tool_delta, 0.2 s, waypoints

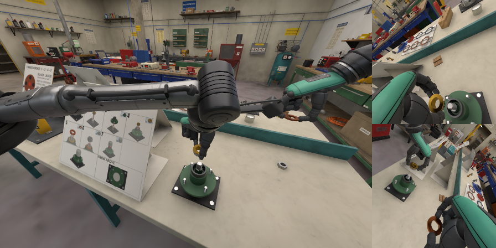R 306 180 313, -1 100 -1, -92 0 38, 18, tips 17 23 107, 17 69 108, 6 45 63, -10 43 56, -22 42 51. L 45 248 263, -3 100 0, 6 0 -100, 32, tips 15 -22 125, 24 -69 125, 6 -70 125, -10 -42 56, -22 -42 51. Base. Camera 431, 1 53 85, 100 -2 0

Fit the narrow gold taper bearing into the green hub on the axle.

R500500499500500501486t500506498i501492497m500500500r500500500l501500500 L507498526500501501486t501486497i499508498m500506498r500500500l500500500 B500500500
